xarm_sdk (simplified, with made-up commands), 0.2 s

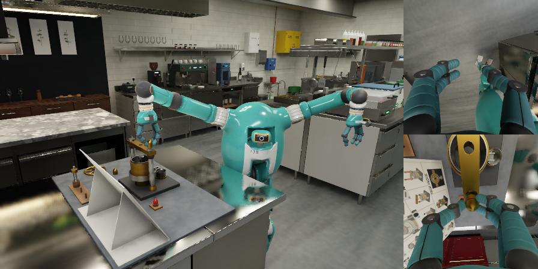R 404 -620 272, -2 3 -100, -55 83 4, 16, tips 0 -17 145, 12 17 146, -12 16 146. L 364 385 217, -1 0 -100, 27 -96 0, 40, tips 0 29 145, 12 -28 146, -12 -28 146. Base. Camera 1547 -525 658, -95 12 -30, 12 99 0
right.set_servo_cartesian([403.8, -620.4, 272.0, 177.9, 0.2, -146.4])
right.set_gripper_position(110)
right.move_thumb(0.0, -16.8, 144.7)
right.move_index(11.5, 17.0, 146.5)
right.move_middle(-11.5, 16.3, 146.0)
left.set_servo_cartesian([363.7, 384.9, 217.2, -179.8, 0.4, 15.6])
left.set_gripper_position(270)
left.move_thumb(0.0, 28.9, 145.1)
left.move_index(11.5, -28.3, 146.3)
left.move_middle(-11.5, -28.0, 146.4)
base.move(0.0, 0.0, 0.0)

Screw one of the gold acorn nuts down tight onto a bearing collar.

right.set_servo_cartesian([403.8, -620.2, 271.7, 177.9, 0.2, -146.4])
right.set_gripper_position(9)
right.move_thumb(0.0, 6.3, 133.7)
right.move_index(11.5, -3.9, 137.5)
right.move_middle(-11.5, -2.2, 138.6)
left.set_servo_cartesian([363.8, 385.0, 217.2, -179.8, 0.4, 15.6])
left.set_gripper_position(271)
left.move_thumb(0.0, 29.0, 145.1)
left.move_index(11.5, -28.4, 146.3)
left.move_middle(-11.5, -28.1, 146.4)
base.move(-0.1, 0.1, 0.0)
